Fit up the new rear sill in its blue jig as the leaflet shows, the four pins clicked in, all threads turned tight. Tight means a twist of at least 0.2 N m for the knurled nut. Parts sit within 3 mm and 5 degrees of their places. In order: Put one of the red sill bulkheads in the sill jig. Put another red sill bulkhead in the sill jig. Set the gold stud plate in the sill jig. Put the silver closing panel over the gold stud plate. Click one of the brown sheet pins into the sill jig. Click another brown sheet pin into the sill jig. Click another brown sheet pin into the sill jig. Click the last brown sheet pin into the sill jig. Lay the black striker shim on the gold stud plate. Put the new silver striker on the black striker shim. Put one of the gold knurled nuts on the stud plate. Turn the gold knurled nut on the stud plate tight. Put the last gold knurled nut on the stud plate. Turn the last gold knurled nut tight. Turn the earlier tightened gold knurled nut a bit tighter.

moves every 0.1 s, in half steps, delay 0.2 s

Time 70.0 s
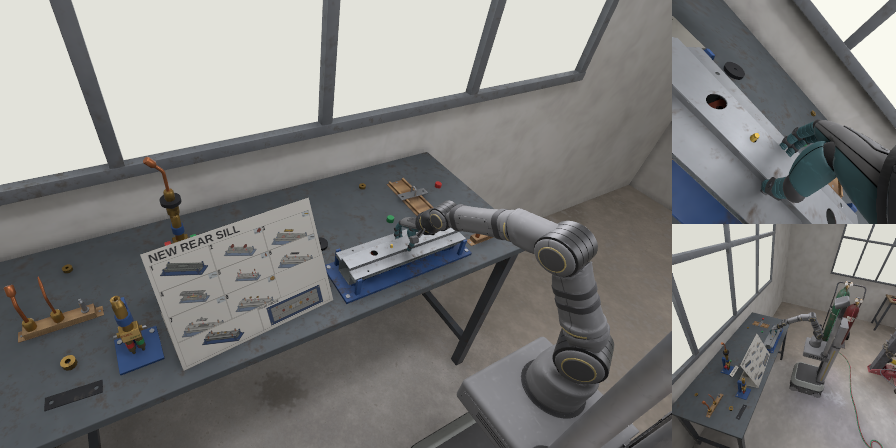C542 R568719470500600500454500589039t512514605i519566605m505566605e622639389

R503500499
R502500501
R503500499
R502500501
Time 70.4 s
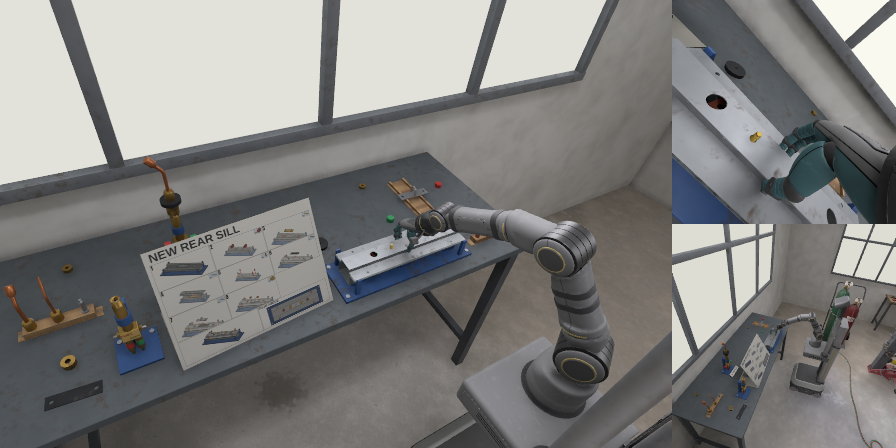C542 R567720470500600500454500589039t512514605i519566605m505566605e622639389

hold
R500498500
hold
hold
R502494501
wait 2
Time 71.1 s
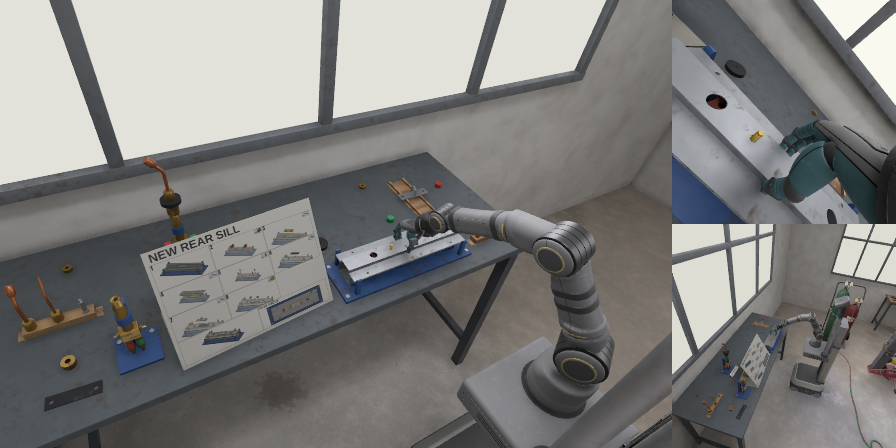C542 R567721470500600500454500589039t512514605i519566605m505566605e621639390

Rm500477491
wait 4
Rt503538486i499482496m498479492
R500498500t501519496i500491499m499489497
Rt500499500i499500500m501500500
Ri500501500m501501500
Rt500499500i500502500m501502500
Rt500499500i500502500m500502500
R503500499t500498500i500503500m500503500
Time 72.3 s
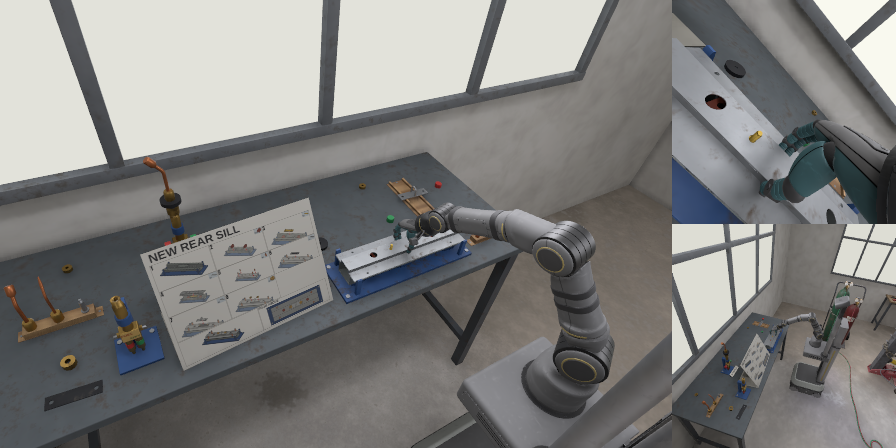C542 R567721470500600500454500589043t513511605i519567605m506567605e621639390

Rt500490499i500508500m500508500
Rt500492499i501509500m499509500
Rt500494500i501505500m499505500
Rt500499500i501500500m499500500
R502486501i500498500
